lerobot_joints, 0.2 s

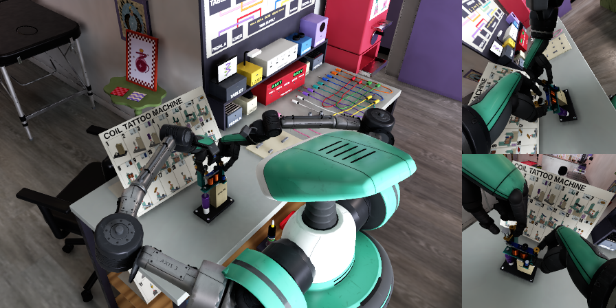R joints 84 75 -73 129 72 -56 66, 465 -151 1060, 2 43 -90, 100 2 4, 4, tips 16 34 124, 16 59 126, 6 45 63, -10 43 56, -22 41 51. L joints 111 28 -92 95 111 -55 -8, 462 -75 1110, 0 -4 -100, -26 96 -4, 13, tips 15 -27 124, 16 -67 126, 6 -43 74, -10 -41 66, -21 -40 59. Torso joints 275. Base. Camera -223 566 1950, 51 -56 -65, -74 -67 0
{"right_j1.pos": 84.5, "right_j2.pos": 74.9, "right_j3.pos": -72.6, "right_j4.pos": 129.0, "right_j5.pos": 71.6, "right_j6.pos": -55.6, "right_j7.pos": 66.0, "right_grip.pos": 4, "right_thumb_x.pos": 15.9, "right_thumb_y.pos": 33.6, "right_thumb_z.pos": 124.1, "right_index_x.pos": 16.4, "right_index_y.pos": 58.9, "right_index_z.pos": 126.4, "right_middle_x.pos": 6.1, "right_middle_y.pos": 45.4, "right_middle_z.pos": 62.6, "right_ring_x.pos": -10.5, "right_ring_y.pos": 42.7, "right_ring_z.pos": 56.1, "right_little_x.pos": -21.7, "right_little_y.pos": 41.5, "right_little_z.pos": 51.0, "left_j1.pos": 111.4, "left_j2.pos": 27.6, "left_j3.pos": -91.9, "left_j4.pos": 95.1, "left_j5.pos": 110.7, "left_j6.pos": -55.3, "left_j7.pos": -8.5, "left_grip.pos": 14, "left_thumb_x.pos": 15.0, "left_thumb_y.pos": -26.6, "left_thumb_z.pos": 124.1, "left_index_x.pos": 15.6, "left_index_y.pos": -67.2, "left_index_z.pos": 125.8, "left_middle_x.pos": 6.3, "left_middle_y.pos": -43.0, "left_middle_z.pos": 73.6, "left_ring_x.pos": -10.1, "left_ring_y.pos": -40.5, "left_ring_z.pos": 65.6, "left_little_x.pos": -21.2, "left_little_y.pos": -39.5, "left_little_z.pos": 58.9, "t1.pos": 274.8, "forward.pos": 0.0, "left.pos": 0.0, "turn_left.pos": 0.0}

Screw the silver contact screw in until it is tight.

{"right_j1.pos": 84.5, "right_j2.pos": 74.8, "right_j3.pos": -72.6, "right_j4.pos": 129.0, "right_j5.pos": 71.7, "right_j6.pos": -55.7, "right_j7.pos": 66.1, "right_grip.pos": 0, "right_thumb_x.pos": 17.4, "right_thumb_y.pos": 49.4, "right_thumb_z.pos": 119.0, "right_index_x.pos": 19.1, "right_index_y.pos": 39.6, "right_index_z.pos": 119.2, "right_middle_x.pos": 6.1, "right_middle_y.pos": 45.4, "right_middle_z.pos": 62.6, "right_ring_x.pos": -10.7, "right_ring_y.pos": 43.0, "right_ring_z.pos": 55.8, "right_little_x.pos": -21.3, "right_little_y.pos": 41.5, "right_little_z.pos": 50.9, "left_j1.pos": 111.6, "left_j2.pos": 27.5, "left_j3.pos": -92.0, "left_j4.pos": 94.6, "left_j5.pos": 110.3, "left_j6.pos": -55.5, "left_j7.pos": -8.4, "left_grip.pos": 14, "left_thumb_x.pos": 15.2, "left_thumb_y.pos": -26.2, "left_thumb_z.pos": 124.2, "left_index_x.pos": 15.5, "left_index_y.pos": -66.9, "left_index_z.pos": 125.7, "left_middle_x.pos": 6.2, "left_middle_y.pos": -43.1, "left_middle_z.pos": 73.8, "left_ring_x.pos": -10.1, "left_ring_y.pos": -40.5, "left_ring_z.pos": 66.1, "left_little_x.pos": -21.5, "left_little_y.pos": -39.6, "left_little_z.pos": 58.4, "t1.pos": 274.9, "forward.pos": 0.0, "left.pos": 0.1, "turn_left.pos": 0.0}
